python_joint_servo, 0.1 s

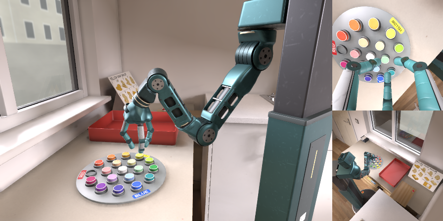R joints -78 33 114 -24 -111 -160, 210 426 919, 0 0 -100, -74 -67 0, 37, tips 0 -26 152, 23 13 152, -23 13 152. Torso joints 584. Base. Camera -394 735 1239, 79 -55 -27, -58 -82 -1
arm.servo_j([-1.366, 0.569, 1.992, -0.417, -1.937, -2.785])
arm.gripper.move(0.037)
arm.move_thumb(0.000, -0.026, 0.152)
arm.move_index(0.023, 0.013, 0.152)
arm.move_middle(-0.023, 0.013, 0.152)
torso.move(0.584)
base.move(0.000, 0.000, 0.000)

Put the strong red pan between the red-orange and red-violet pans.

arm.servo_j([-1.232, 0.618, 1.956, -0.394, -1.940, -2.811])
arm.move_index(0.024, 0.014, 0.153)
